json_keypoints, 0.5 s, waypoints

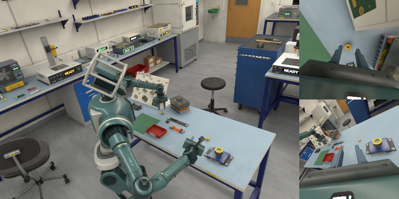R 495 -197 1013, 48 82 -31, 76 -56 -32, 36. L 432 496 840, -1 0 -100, 100 6 -1, 40. Base. Camera 144 -1122 1883, 10 86 -50, 98 -18 -12
{"right": {"points": [438.3, -295.2, 1050.7, 474.0, -180.8, 1022.3, 516.7, -212.4, 1004.1]}, "left": {"points": [432.2, 495.9, 959.7, 461.6, 497.7, 839.5, 401.6, 494.0, 839.9]}, "base": [0.0, 0.0, 0.000]}

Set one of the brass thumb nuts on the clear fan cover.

{"right": {"points": [438.5, -295.3, 1050.8, 474.0, -180.8, 1022.4, 516.8, -212.3, 1004.1]}, "left": {"points": [430.3, 486.1, 914.0, 460.1, 487.9, 793.9, 399.4, 484.3, 794.1]}, "base": [0.1, -0.2, 0.000]}
